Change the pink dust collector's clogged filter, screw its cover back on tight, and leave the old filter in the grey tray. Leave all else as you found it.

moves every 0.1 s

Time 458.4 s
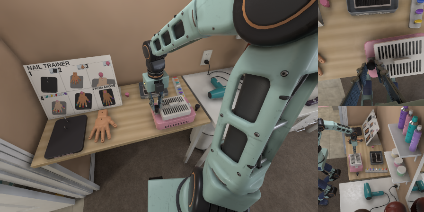C549 R497618357500600500595500531025e534505290

R500501500500547500500
R500501500500553499500
R500501500500556499500
R500501500500558499500
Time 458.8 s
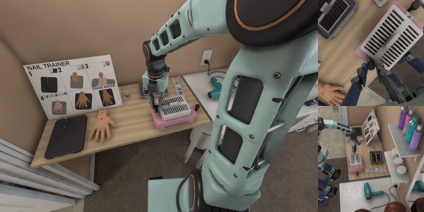C549 R497618357500600500590500456025e531505289

R500501500500558499500
R500501500500557499500
R500501500500557500500
R500501500499557500500
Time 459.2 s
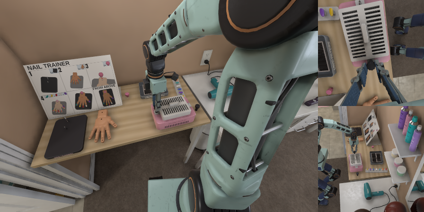C549 R497618357500600501525501403025e529504288

R500501500499558500500
R500501500500558499500
R500501500500558499500
R500501500500557500500
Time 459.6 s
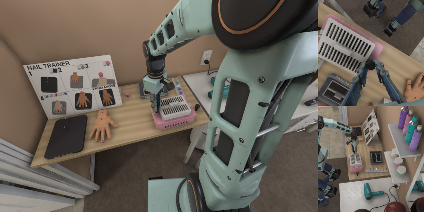C549 R497618357500600500442500418025e527504288

R500501500500557500500
R500501500500558500500
R500501500500557499500
R500501500500558499500
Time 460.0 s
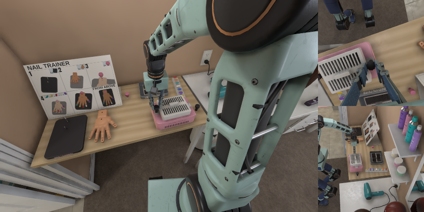C549 R497618357500600500400500490025e525504287

R500501500500558499500
R500501500500557499500
R500501500500557499500
R500501500500558499500
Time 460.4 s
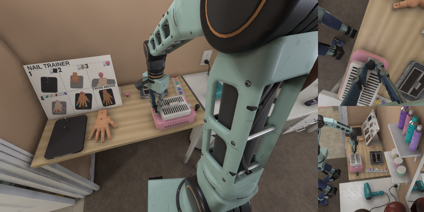C549 R497618357500600500428500570025e523504286

R500501500500558499500
R500501500500557499500
R500501500500557499500
R500501500500558500500
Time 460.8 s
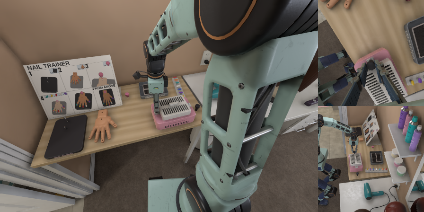C549 R497618357500600500507500600025e521504286

R500501500500557500500
R500502500500554499500
R500501500500538499500
R500501500500522500500
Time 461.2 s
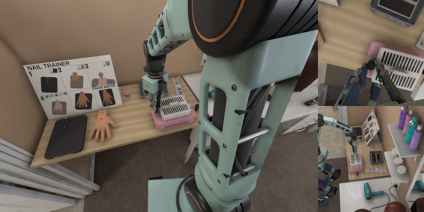C549 R497618357500600500572500569025e520504285

R500501500500513500500
R500501500500511500500
R500501500500511500500
R500501500500512500500
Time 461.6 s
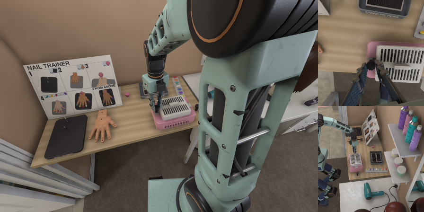C549 R497618357500600500584500554025e519504285

R500502500500512500500
R500502499500511499500e495500499
R500502499500511499500e485501496
R501502499500512499500e475503493
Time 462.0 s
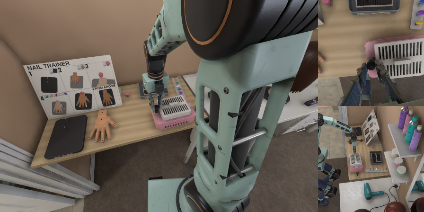C549 R497618357500600500593500538025e517504284

R501502499500513499500e468505491
R501502499500514499500e464507491
R500502499500514499510e464509491
R500502500500510499500e474508494
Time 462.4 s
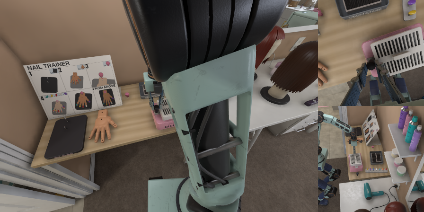C549 R497619357499600500598501518029e503507280

R500500501
hold
hold
hold
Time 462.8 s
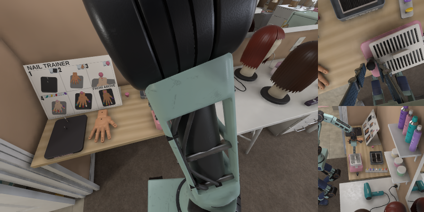C549 R497618357500600500599500514036e500508279

R500500500500483500500e496501499
R500500500500465500500
R500501499500454500500
R501500500499447501500
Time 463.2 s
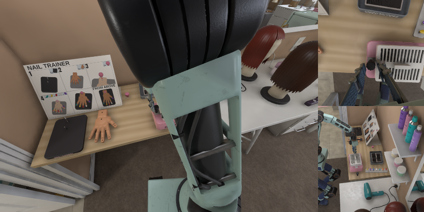C549 R497619357500600500578500563036e502507280

R500500500499444501500
R499500501500443501500
R500500500500444501500
R501500500500444500500
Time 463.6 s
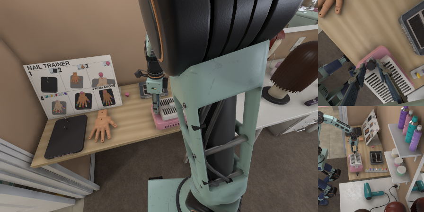C549 R497619357500600500504500600036e508506281

R500500500500443500500
R499500500500443501500
R500500500500443501500
R500500500499443500500
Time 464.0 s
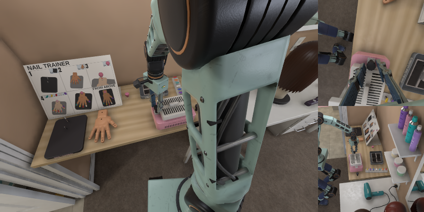C549 R497619357500600500427500568036e512505282

R500500500499444500500
R500500500500444501500
R500500500500443501500
R500500500500443500500
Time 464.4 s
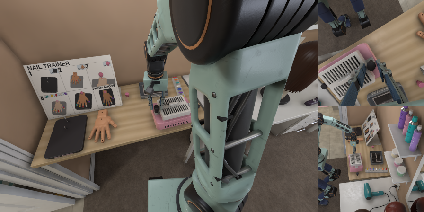C549 R497619357500600500401500489036e515505283

R500500500500444500500
R501500500500443500500
R500500500499443500500e501500501
R500500500499444500500
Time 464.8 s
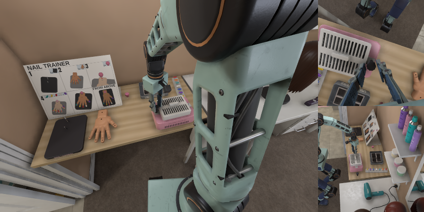C549 R497619357500600500443500418036e517504284

R499500500499443501500
R500500500500444501500
R500500500500443501500
R500500500500443500500
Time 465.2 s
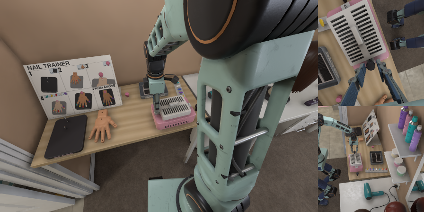C549 R497619357500600500524500403036e519504285

R500500500500443500500
R500500500500444500500
R501500500500444501500
R500500500500444501500
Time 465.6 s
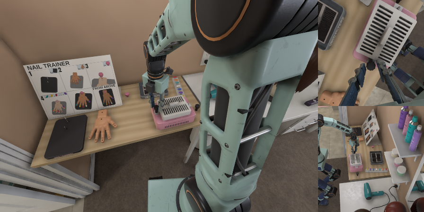C549 R497619357500600500589500454036e521504285

R500500500500444500500
R500500500500446500500e500500500
R500500500500462500500
R500500500499480500500e505500502
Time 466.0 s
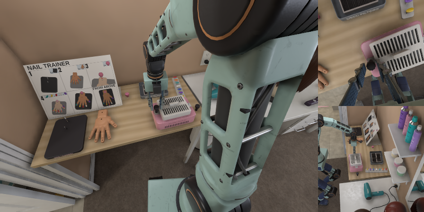C549 R497619357500600500598500519036e521504286

R500500500499488500500e515500506
R501500500500489501500e522501508
R500499500500491501482e520501507
hold
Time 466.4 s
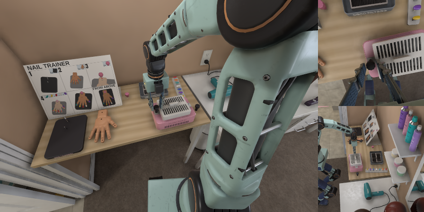C549 R497618357500600500595500532033e529505288

hold
hold
hold
hold
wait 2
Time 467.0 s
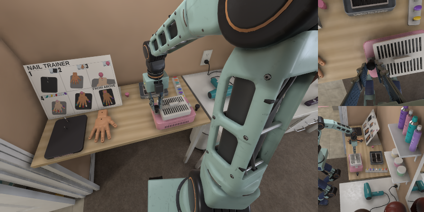C549 R497619357500600500595500532025e529505289

R500500500501516500500
R500500500501534500500
R500500500500546500500
R500500500500552499500
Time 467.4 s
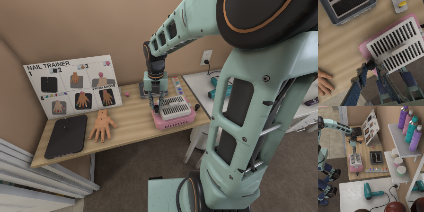C549 R497619357500600500600500490025e528504288

R500500500500556499500
R500500500500556499500
R500500500500556499500
R500500500500556499500
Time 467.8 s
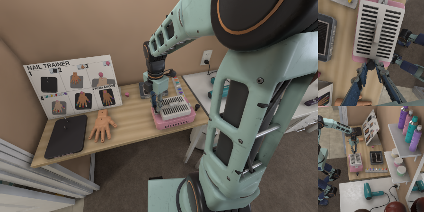C549 R497619357500600501559501419025e526504287

R500500500499556499500
R500500500499556500500
R500500500500556500500
R500500500499556499500
